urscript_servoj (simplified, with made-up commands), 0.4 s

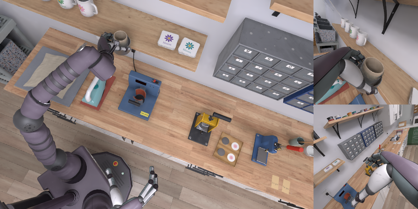R joints -60 -24 9 98 -55 82 112, 351 -116 694, 53 63 -57, 77 -64 1, 114, tips 15 -24 137, 21 109 141, 4 109 141, -13 110 136, -28 111 118. L joints -13 11 -1 60 109 -75 -60, 656 373 576, 79 14 -60, 17 -99 0, 80, tips 15 8 141, 20 -88 141, 3 -87 140, -13 -86 136, -27 -87 121. Torso joints 588. Camera 380 -126 1302, 28 20 -94, 76 -64 9
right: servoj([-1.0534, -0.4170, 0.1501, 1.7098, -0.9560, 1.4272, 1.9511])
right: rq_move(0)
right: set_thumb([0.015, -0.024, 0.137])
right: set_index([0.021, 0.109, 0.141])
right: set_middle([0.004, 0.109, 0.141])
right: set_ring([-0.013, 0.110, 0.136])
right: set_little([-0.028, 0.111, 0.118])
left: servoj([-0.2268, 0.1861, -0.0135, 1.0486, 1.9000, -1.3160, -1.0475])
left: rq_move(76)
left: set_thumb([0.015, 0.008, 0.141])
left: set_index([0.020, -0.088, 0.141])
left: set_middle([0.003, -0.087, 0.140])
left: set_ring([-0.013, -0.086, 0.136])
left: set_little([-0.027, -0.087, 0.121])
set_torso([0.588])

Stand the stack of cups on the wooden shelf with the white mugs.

right: servoj([-1.0537, -0.4171, 0.1500, 1.7092, -0.9552, 1.4278, 1.9501])
left: servoj([-0.0030, 0.4011, -0.0030, 0.6776, 2.1520, -1.1080, -1.3751])
left: rq_move(110)
left: set_thumb([0.016, -0.031, 0.142])
left: set_index([0.020, -0.064, 0.137])
left: set_middle([0.004, -0.074, 0.138])
left: set_ring([-0.012, -0.078, 0.135])
